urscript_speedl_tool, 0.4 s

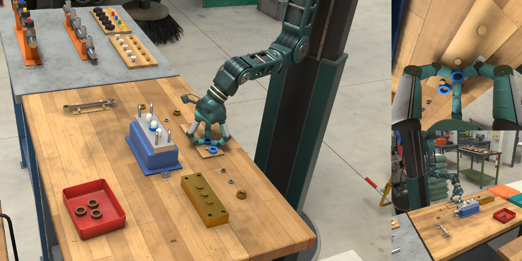R 104 799 1141, 0 100 0, 89 0 46, 27, tips 0 -20 136, 19 11 136, -20 11 136. Base. Camera 807, 5 55 83, 100 -9 0

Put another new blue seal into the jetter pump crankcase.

speedl(in_tool([0.000, 0.000, 0.000, 0.00, 0.00, 0.00]), a=5)
rq_move(244)
set_thumb([0.000, 0.017, -0.011])
set_index([-0.029, -0.018, -0.016])
set_middle([0.029, -0.018, -0.016])
set_base([0.000, 0.000, 0.000])
